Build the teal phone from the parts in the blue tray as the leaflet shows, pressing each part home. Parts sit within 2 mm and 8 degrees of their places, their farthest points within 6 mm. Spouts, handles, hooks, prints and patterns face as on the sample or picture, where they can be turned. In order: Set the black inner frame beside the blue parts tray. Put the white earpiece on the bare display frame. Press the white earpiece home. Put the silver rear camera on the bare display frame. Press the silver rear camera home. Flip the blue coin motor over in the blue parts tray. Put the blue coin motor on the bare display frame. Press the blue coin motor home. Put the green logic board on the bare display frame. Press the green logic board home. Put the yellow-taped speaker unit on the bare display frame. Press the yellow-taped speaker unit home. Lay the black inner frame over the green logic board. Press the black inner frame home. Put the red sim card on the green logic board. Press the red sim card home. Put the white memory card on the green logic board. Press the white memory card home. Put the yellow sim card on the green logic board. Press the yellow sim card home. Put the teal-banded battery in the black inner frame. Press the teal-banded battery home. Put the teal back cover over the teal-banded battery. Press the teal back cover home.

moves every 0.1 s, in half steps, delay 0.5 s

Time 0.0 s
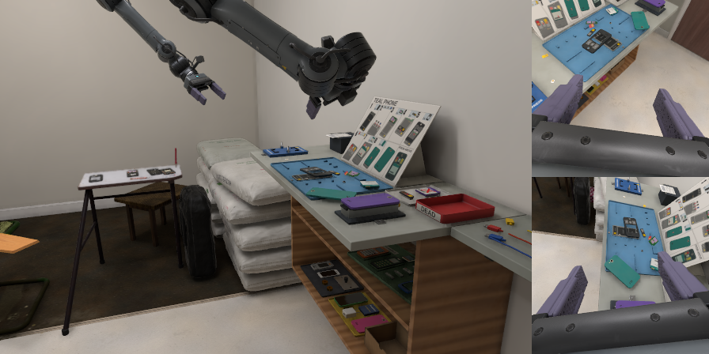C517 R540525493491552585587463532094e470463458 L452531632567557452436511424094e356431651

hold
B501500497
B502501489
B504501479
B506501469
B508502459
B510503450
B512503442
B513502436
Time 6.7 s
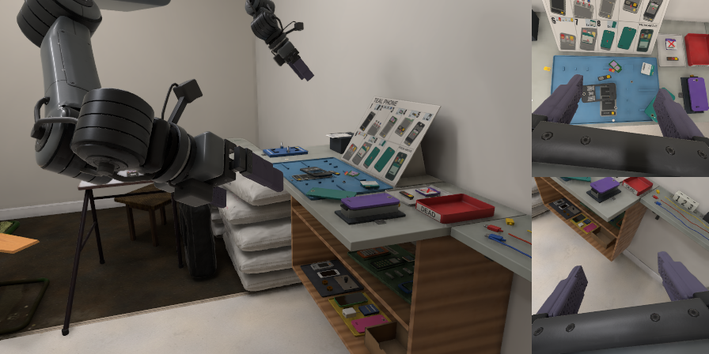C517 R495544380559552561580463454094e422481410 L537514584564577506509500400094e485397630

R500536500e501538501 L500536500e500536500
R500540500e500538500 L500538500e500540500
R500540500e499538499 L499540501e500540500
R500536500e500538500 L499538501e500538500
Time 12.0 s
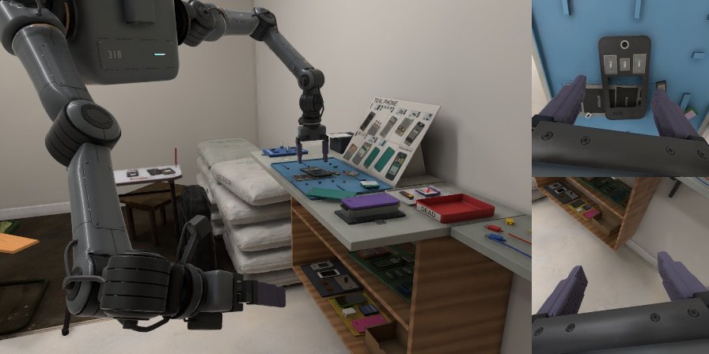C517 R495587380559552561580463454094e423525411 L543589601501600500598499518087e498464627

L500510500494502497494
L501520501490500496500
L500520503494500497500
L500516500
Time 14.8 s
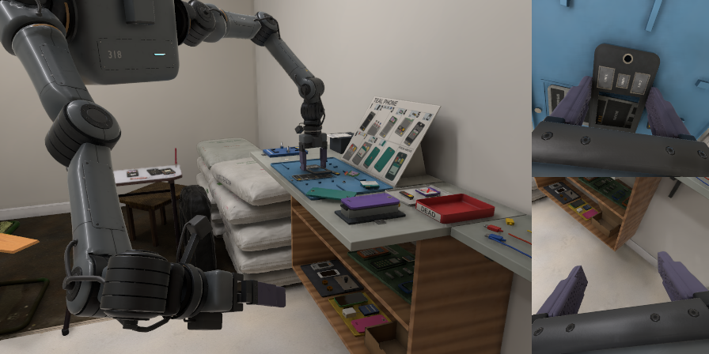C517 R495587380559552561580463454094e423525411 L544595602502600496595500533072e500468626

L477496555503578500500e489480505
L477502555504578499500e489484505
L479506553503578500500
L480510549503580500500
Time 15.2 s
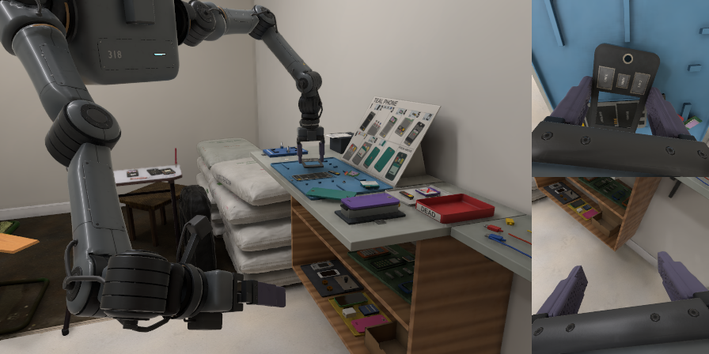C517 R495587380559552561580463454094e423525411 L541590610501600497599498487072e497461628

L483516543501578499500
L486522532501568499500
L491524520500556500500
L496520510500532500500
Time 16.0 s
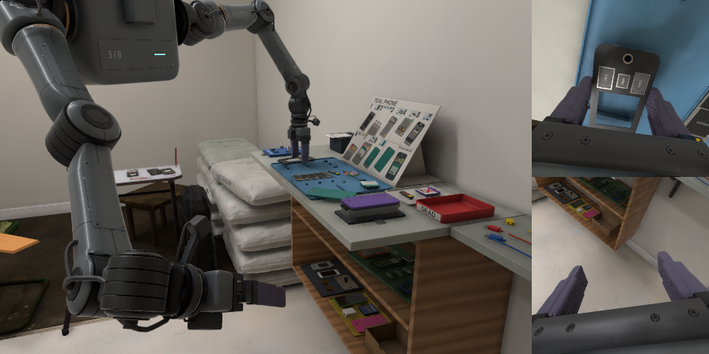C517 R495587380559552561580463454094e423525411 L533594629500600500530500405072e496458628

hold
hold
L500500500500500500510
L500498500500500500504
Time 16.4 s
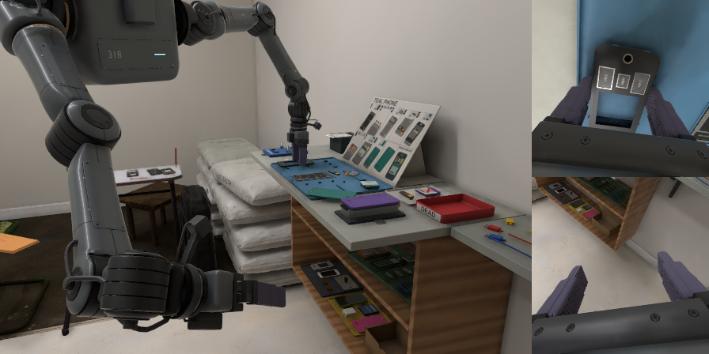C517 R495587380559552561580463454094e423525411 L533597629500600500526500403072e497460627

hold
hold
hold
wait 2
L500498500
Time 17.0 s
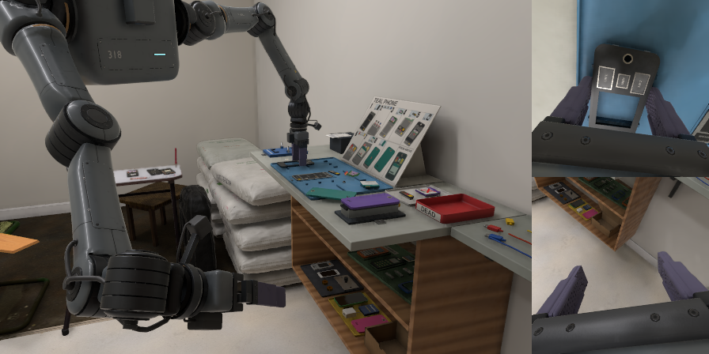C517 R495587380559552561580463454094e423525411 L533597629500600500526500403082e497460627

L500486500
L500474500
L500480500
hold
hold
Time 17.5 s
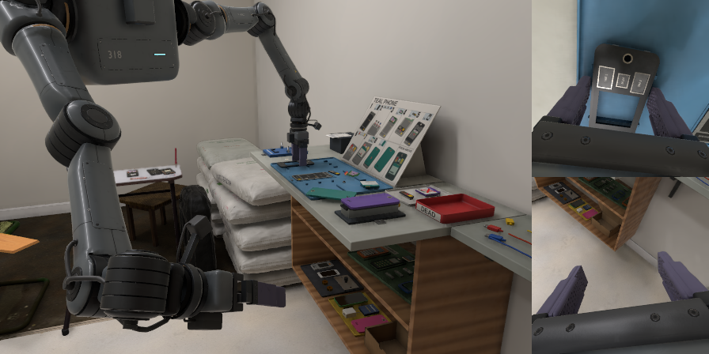C517 R495587380559552561580463454094e423525411 L533597629500600500526500403076e497460627

L500500500
L500496494500502500460
L501486469500512500460
L501476438500524500460
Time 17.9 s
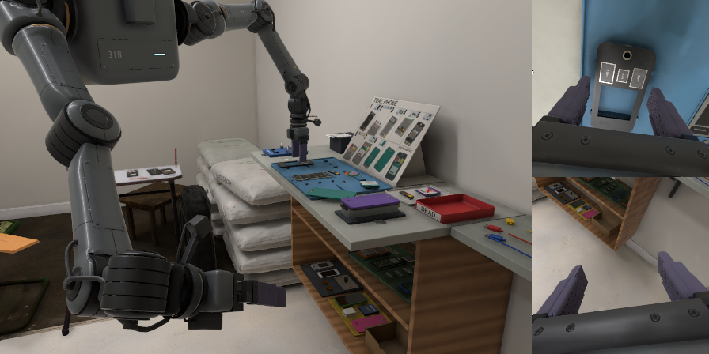C517 R495587380559552561580463454094e423525411 L533593629500600500526500403076e496457628

L502478415500532500500
R500500500 L501488402500536500460
L501496397500538500473
L503498395500538500500
L501502397500538500500
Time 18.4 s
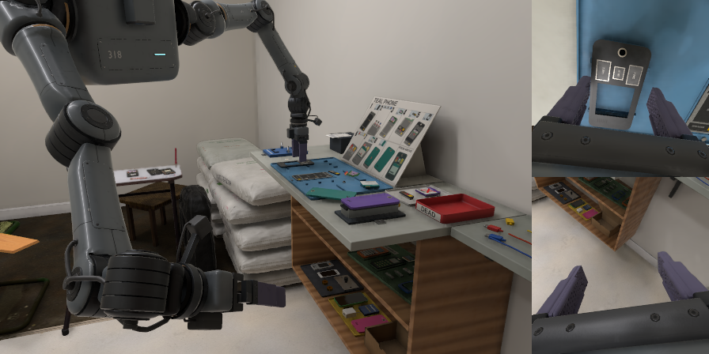C517 R495587380559552561580463454094e423525411 L533592626500600500522500402076e496456628

L501508400500538500500
L502516410501534501500
L502522426501528501500
L501516458500516500500
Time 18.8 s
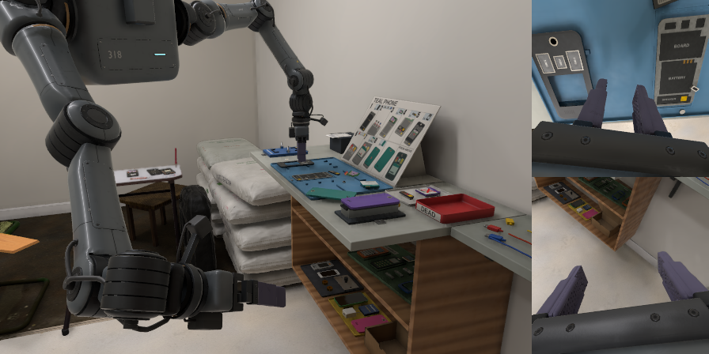C517 R495587380559552561580463454094e423525411 L534588605501600500495500400036e497457627

L500508486
hold
hold
hold
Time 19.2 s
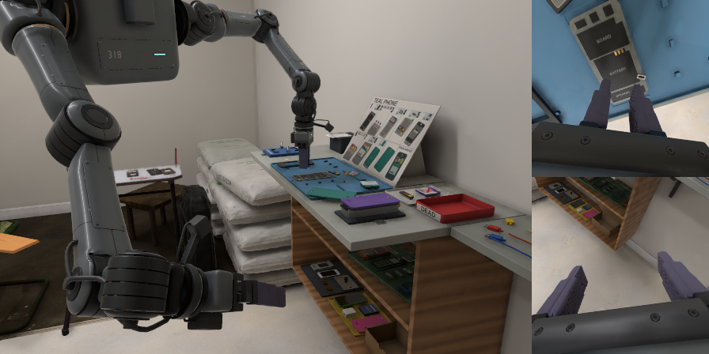C517 R495587380559552561580463454094e423525411 L534591581500600500465500406028e502471624

L500510500499492501495
L501520499499486501500
L501522499
L500518500
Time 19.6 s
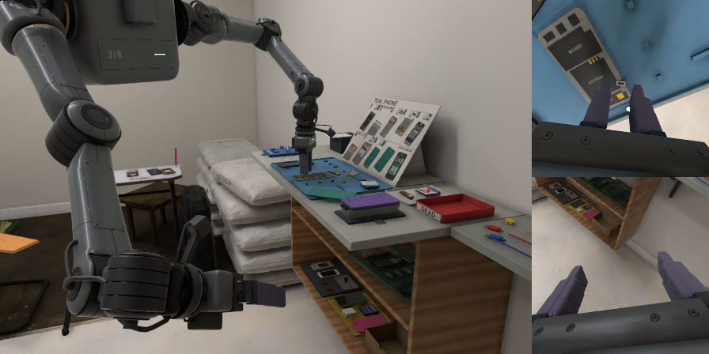C517 R495587380559552561580463454094e423525411 L535592578500600501461501408028e503473623

L500514500
L500510500
L500506500
hold
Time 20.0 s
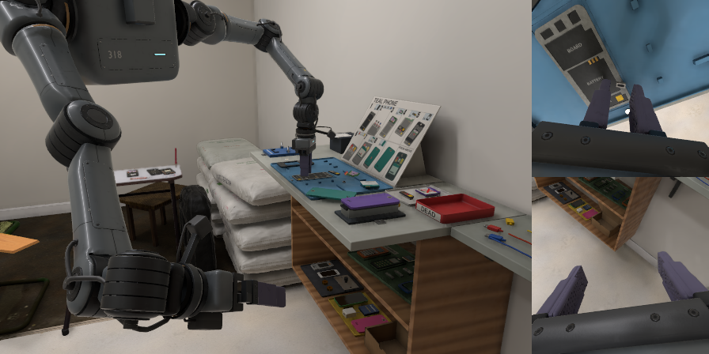C517 R495587380559552561580463454094e423525411 L535595578500600500466500406023e503476623

hold
hold
L500500500500500500487
hold
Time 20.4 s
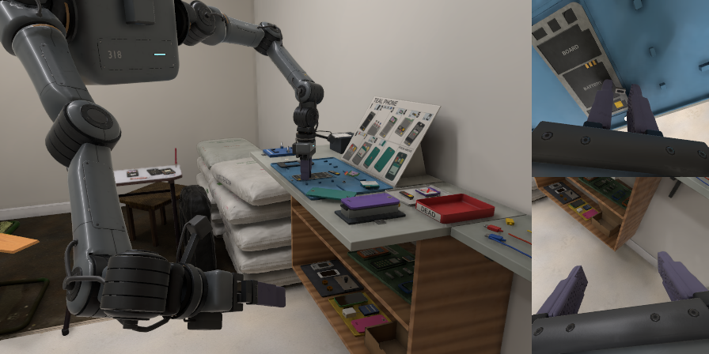C517 R495587380559552561580463454094e423525411 L535598578500600500466500406023e504478622

hold
hold
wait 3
L500500500500500500497
hold
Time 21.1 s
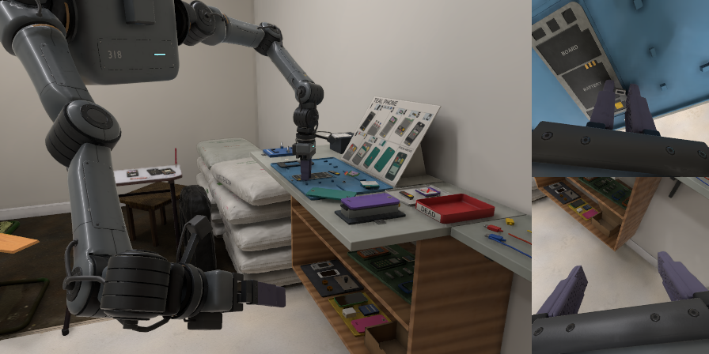C517 R495587380559552561580463454094e423525411 L535598578500600500466500406013e504478622

hold
L500496500
L500490500
L501482501
L504476504500496500500
L524468519500480500500
L546466539500462500500
L562480557500448500500
L571498563500440500500
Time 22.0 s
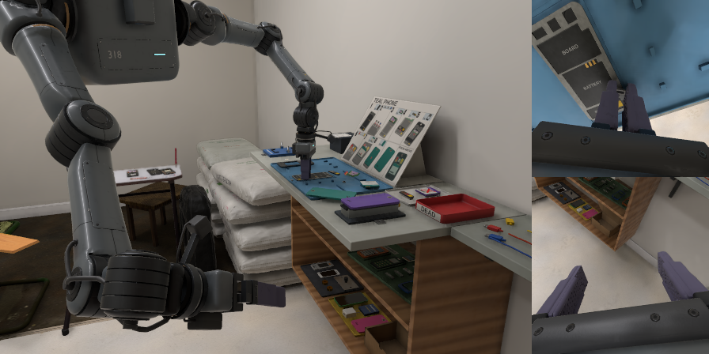C517 R495587380559552561580463454094e423525411 L535597578500600500466500406012e503476623

L565520557500444500500
L551532545500454500500
L526526525501474499500
L508510509501492499500
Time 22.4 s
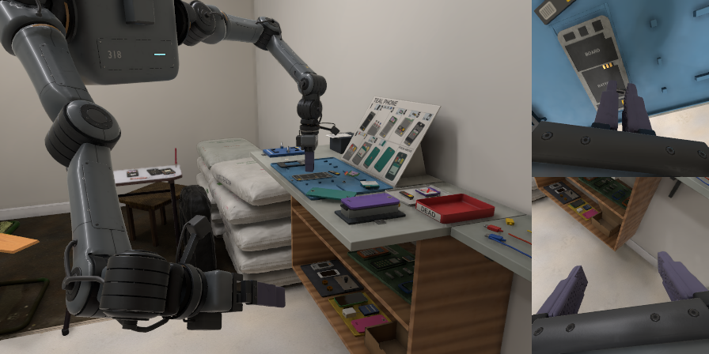C517 R495587380559552561580463454094e423525411 L542590584500600500486500401012e503471624

hold
hold
L499502499
L499504499
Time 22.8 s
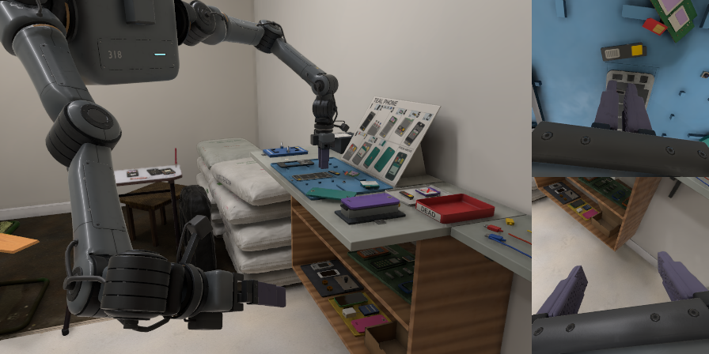C517 R495587380559552561580463454094e423525411 L554595596500600499525500403012e504477622

L499510499
L499512499
L499512499
L501508501
L501504501
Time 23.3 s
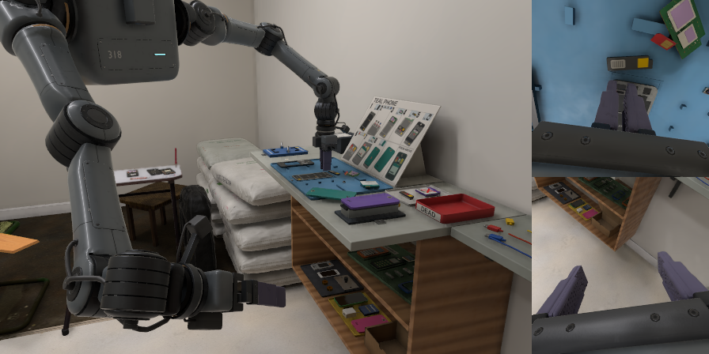C517 R495587380559552561580463454094e423525411 L555595596500600500526500403012e504478622

L500504500
L500504500
L500504500
hold
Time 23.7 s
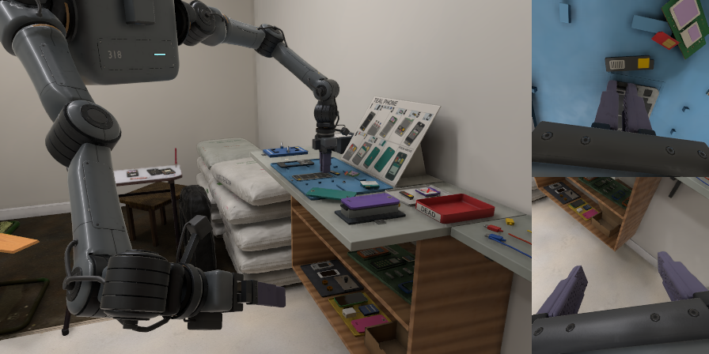C517 R495587380559552561580463454094e423525411 L554598596500600500526500403012e505479621

hold
L500502500500502500505
L500500500
hold
hold
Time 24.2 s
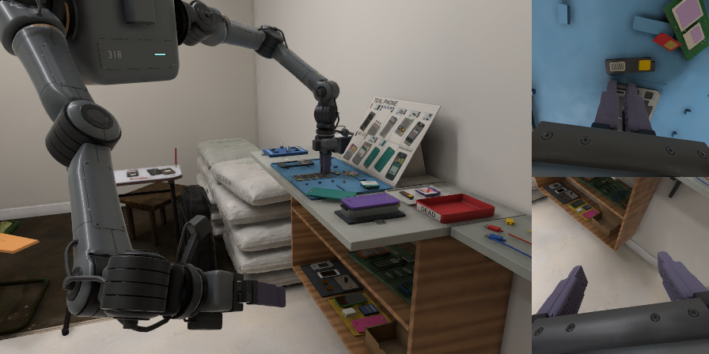C517 R495587380559552561580463454094e423525411 L555598596500600500526500403012e505480621

hold
hold
hold
L499498499
L499490499
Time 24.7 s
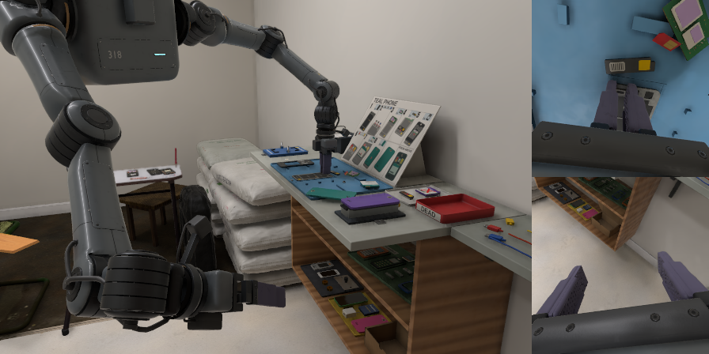C517 R495587380559552561580463454094e423525411 L555598596500600500525500403017e505480621

L500484500
L501488501
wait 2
L500502500500498500483
L500504500
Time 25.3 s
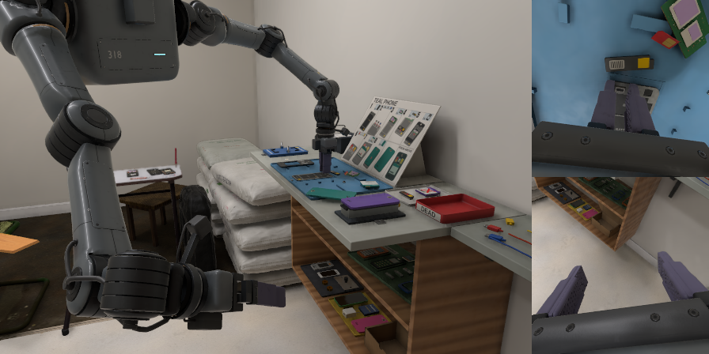C517 R495587380559552561580463454094e423525411 L554597596500600500525500403017e505479621

L500504500
L500504500
L500504500
L500504500
L500506500
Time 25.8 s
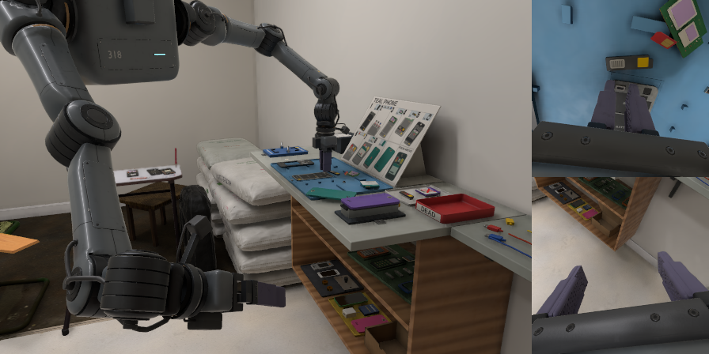C517 R495587380559552561580463454094e423525411 L555596596500600500526500403017e504478622

L499510501
L497512500
L494516500
L493522501
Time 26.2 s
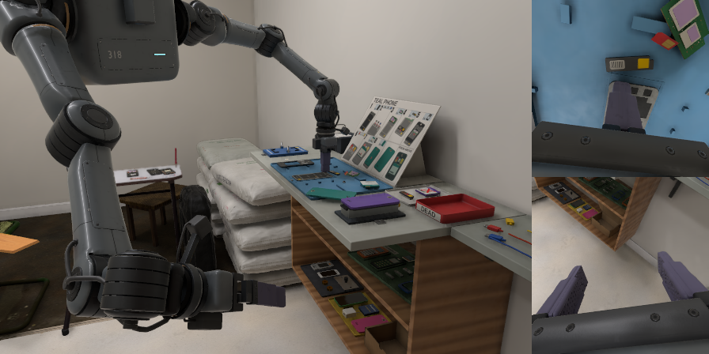C517 R495587380559552561580463454094e423525411 L554597596500600500526500403000e504479621

L490526501
L490528501
L490530501
hold
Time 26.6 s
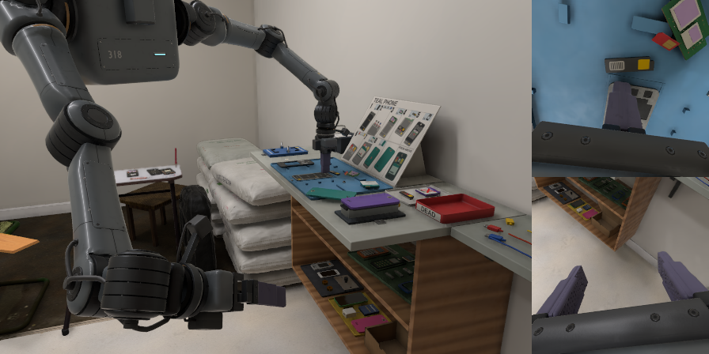C517 R495587380559552561580463454094e423525411 L555598596500600500526500403000e505479621

hold
L493518501
L496508501
L497506500
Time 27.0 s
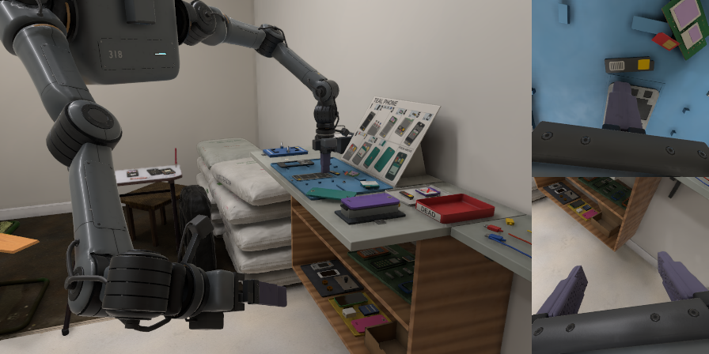C517 R495587380560552561580463454094e423525411 L555598596501600499526499403000e504479621

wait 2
L499498501501500501523
L499490499501496501500
L505476487500478500500
L509464475500458500500
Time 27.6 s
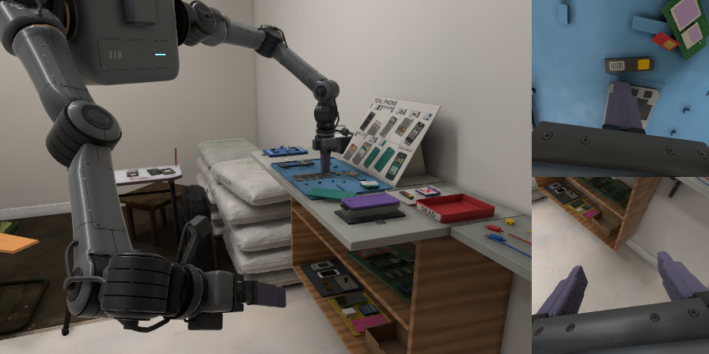C517 R495587380559552561580463454094e423525411 L555598596500600500526500403000e505479621

L518466455500442500500
L523476440500432500500
L524488433500430500500
L524496433500430500500e525534468
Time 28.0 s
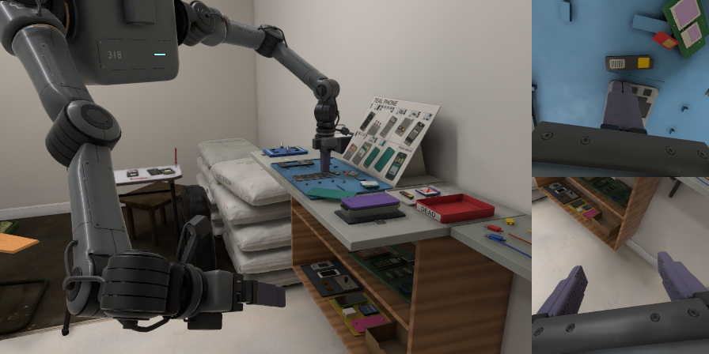C517 R495587380559552561580463454094e423525411 L555595595500600500533500406015e505478621

L524502433500428500500e525538462
L526506434500430500500
L520518445500436500500
L515522458500448500500
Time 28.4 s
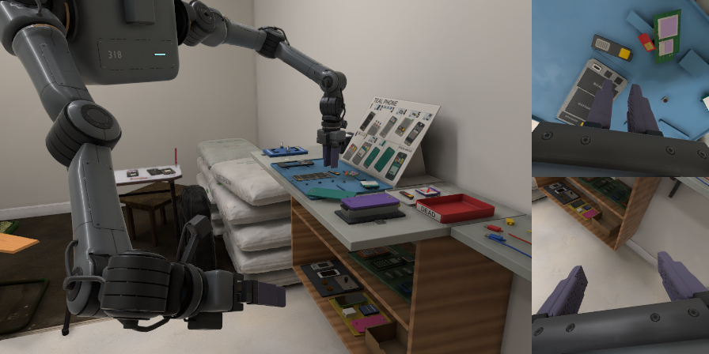C517 R495587380559552561580463454094e423525411 L559590583500600500574500432023e507483618

L508516479500472500500
L503506494500492500500
L501502501
hold
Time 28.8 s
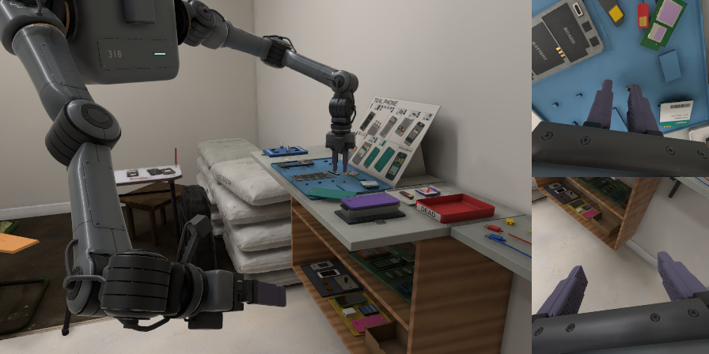C517 R495587380559552561580463454094e423525411 L564591570500600500596500473023e511490612

hold
hold
L501504501500484500495
L503510500500470500500
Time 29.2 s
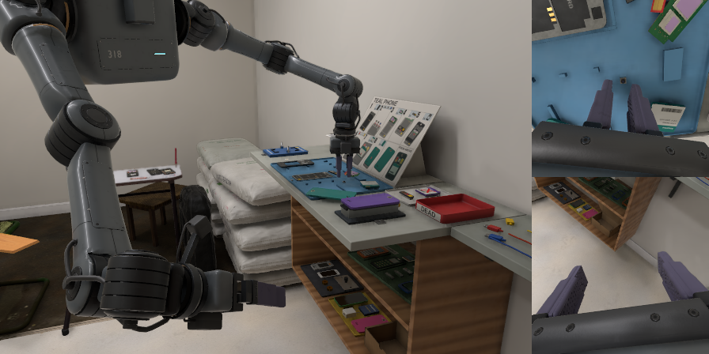C517 R495587380559552561580463454094e423525411 L566593566500600500600500491023e513495607

L504512499500468500500
L504512499501470499500
L503514500501480499500
L500516500
L499514501
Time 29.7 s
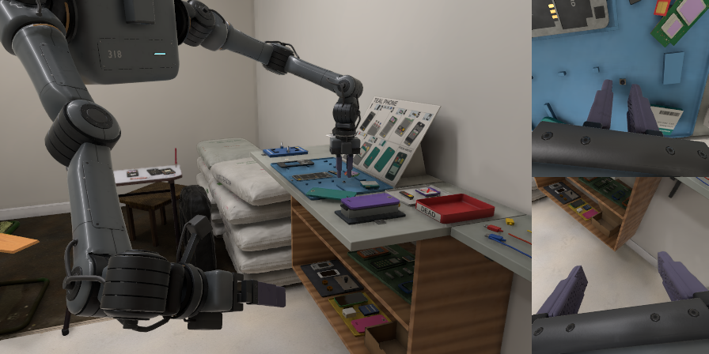C517 R495587380559552561580463454094e423525411 L566595566500600500600500503023e513496606

L500512500
hold
hold
hold
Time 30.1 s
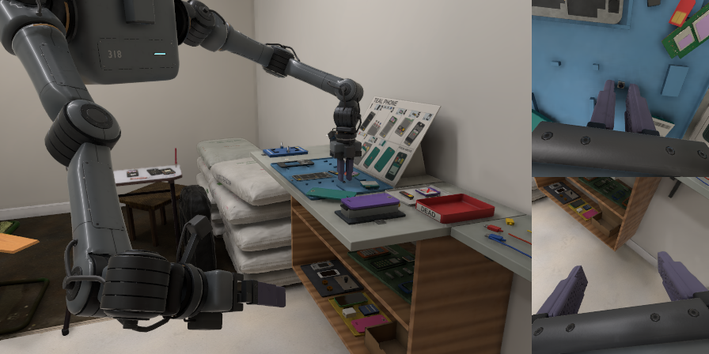C517 R495587380559552561580463454094e423525411 L567598566500600500598500518018e513498605

hold
L500500500500500500490
hold
hold
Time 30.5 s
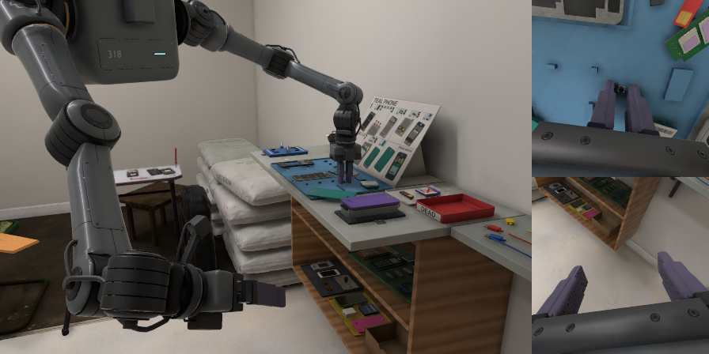C517 R495587380559552561580463454094e423525411 L567599566500600500598500518018e513499605

hold
hold
L500500500500500500497
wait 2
L500496500
L500492500
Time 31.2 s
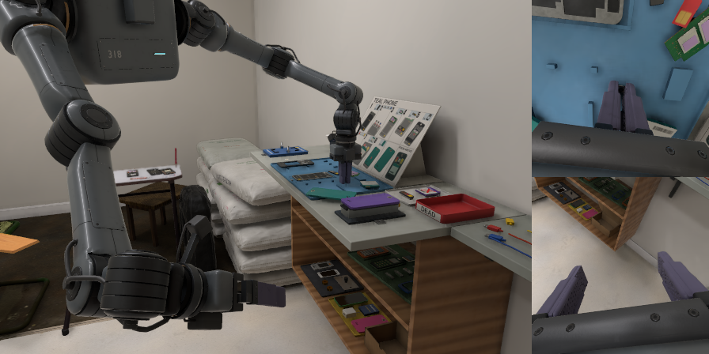C517 R495587380559552561580463454094e423525411 L567599566500600500598500518009e513499605

L500484500
L497474506
L489464527500498500500
L478462552499494501500
L468476577499492501500
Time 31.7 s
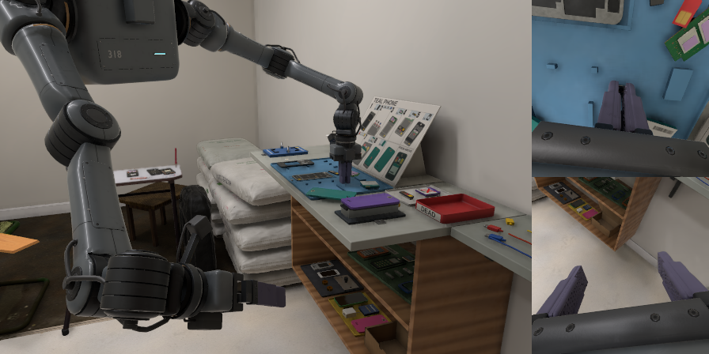C517 R495587380559552561580463454094e423525411 L567599566500600500598500518008e513498605

L463496588500492500500
L466518580500492500500
L473532562500494500500
L486524532500496500500
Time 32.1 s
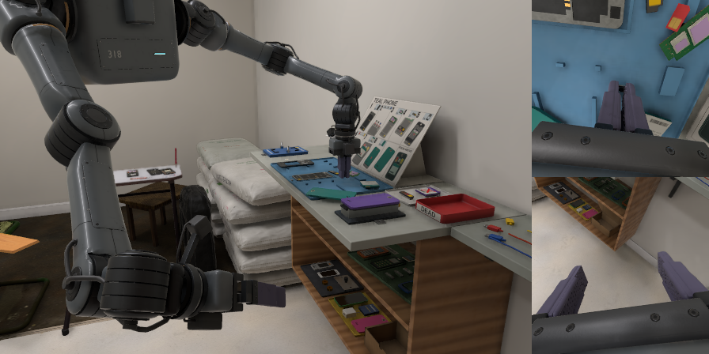C517 R495587380559552561580463454094e423525411 L565592570500600500598500519008e511491611

L496510510
hold
hold
hold
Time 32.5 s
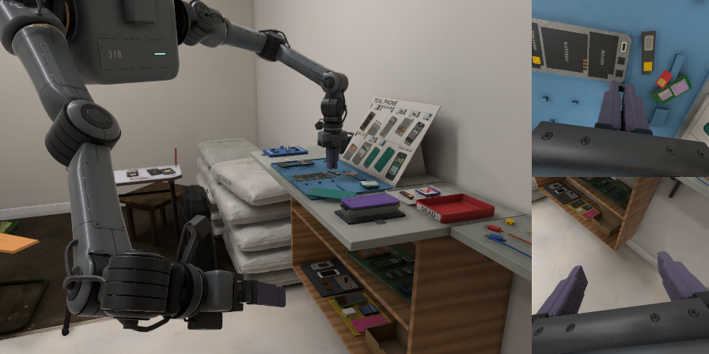C517 R495587380559552561580463454094e423525411 L557593588500600500597500525008e505482620

hold
L501502499
L501508499
L500514500
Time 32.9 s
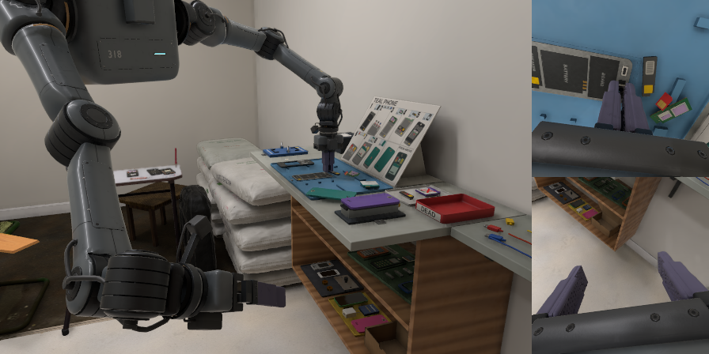C517 R495587380559552561580463454094e423525411 L556595590500600500597500526008e505481620

L500512500
L500508500
L500504500
L500504500
L500504500
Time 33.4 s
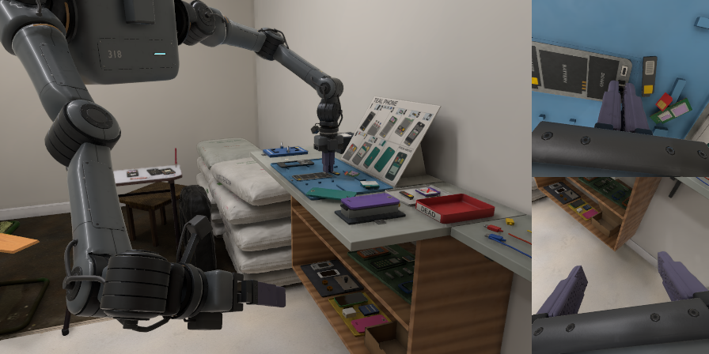C517 R495587380559552561580463454094e423525411 L556596590500600500597500526008e505483620

L500504500
hold
hold
L500502500500500500505
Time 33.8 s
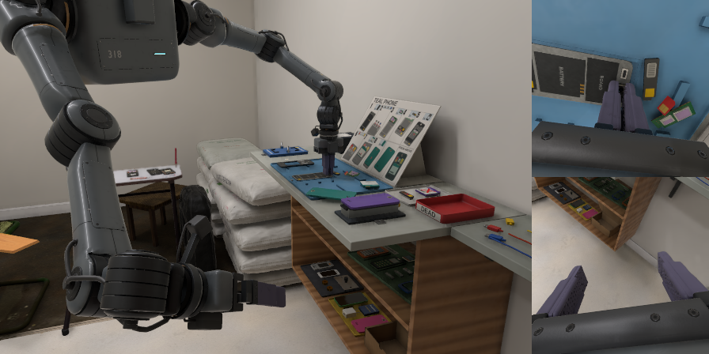C517 R495587380559552561580463454094e423525411 L556598590500600500597500526008e505484619

L500500500
hold
hold
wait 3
L500498500
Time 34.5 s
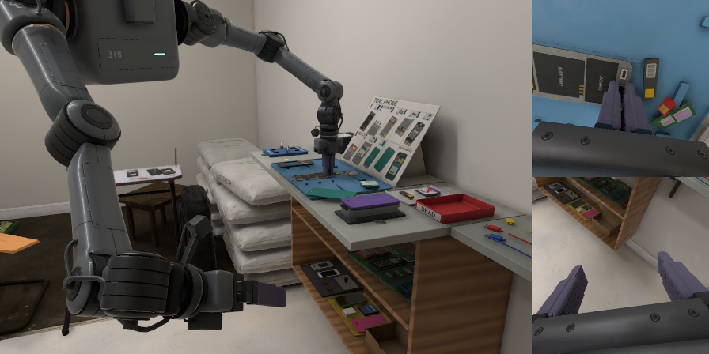C517 R495587380559552561580463454094e423525411 L556598590500600500597500526013e506484619

L500488500
L500480500
L500484500
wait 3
L500502500500500500487
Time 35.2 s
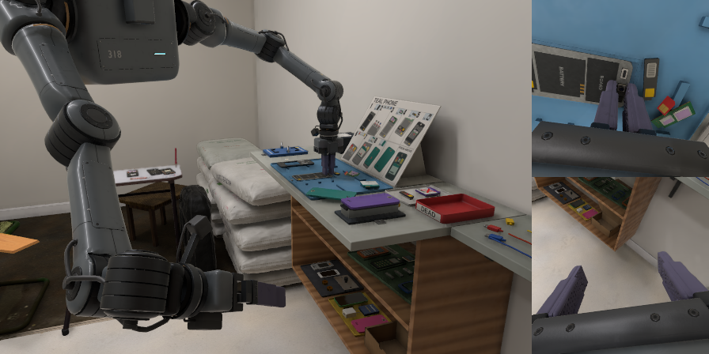C517 R495587380559552561580463454094e423525411 L556597590500600500597500526013e505482620

hold
L499504501
L499506501
L500506500
L500504500
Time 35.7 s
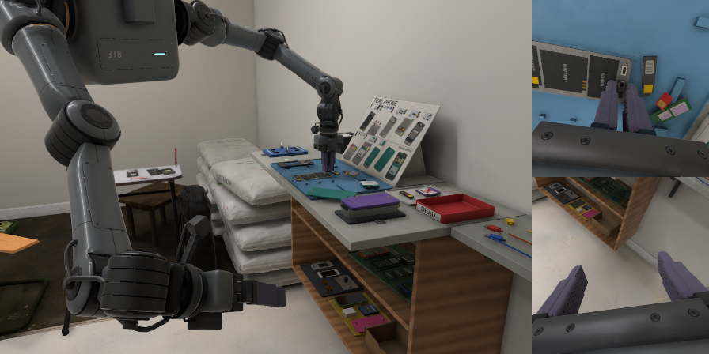C517 R495587380559552561580463454094e423525411 L556595590500600500597500526013e505482620

L500506500
L500510500
L497512500
L494518500
